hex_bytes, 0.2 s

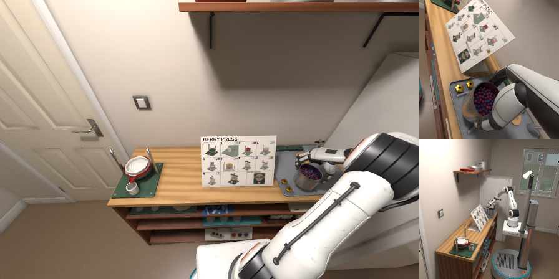R 541 649 475, 0 100 2, -66 -1 75, 102, tips 22 4 177, 34 127 178, 9 126 178, -14 61 80, -31 59 72. Base. Camera 775, 0 65 76, 100 0 0

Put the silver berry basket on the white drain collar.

8688785D98008008005D67FB7B981280C82E808800826807800800800800800800800800800
